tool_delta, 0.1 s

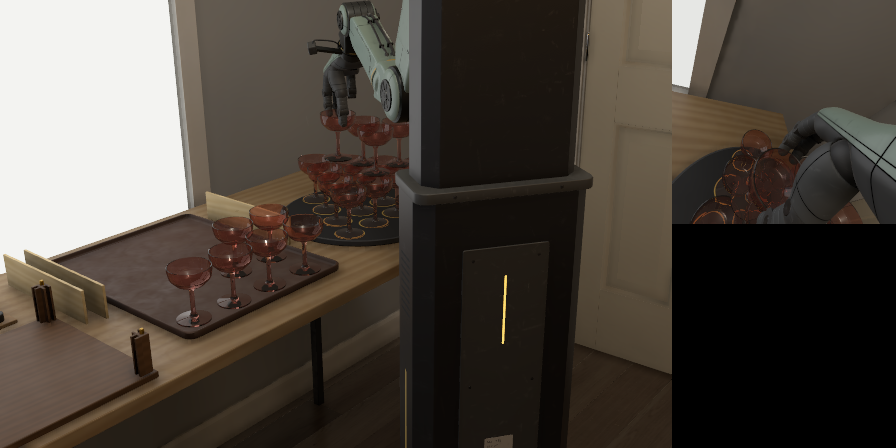R -9 467 1958, -1 100 -1, -21 0 98, 76, tips 20 8 149, 31 103 150, 8 102 150, -13 51 68. Camera 1509, -1 35 94, 100 3 0

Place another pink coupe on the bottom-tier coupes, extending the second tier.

R498502503499500500485t500513500i499494500m500493499r500500500
